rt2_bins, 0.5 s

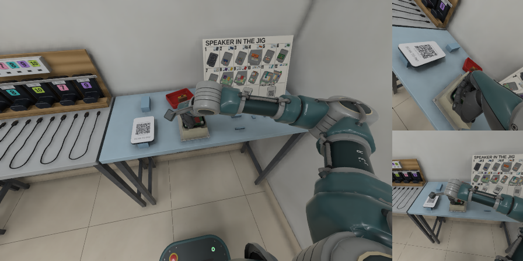R 516 -49 70, 2 1 -100, 94 34 2, 0, tips 17 40 106, 19 52 107, 7 43 73, -10 40 65, -21 39 59. Base. Camera 127 -17 497, 63 -11 -77, -18 -98 0

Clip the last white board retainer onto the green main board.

0 127 128 124 128 128 128 255 130 141 118 131 116 118 128 128 125 128 128 125 129 129 125 128 128 128
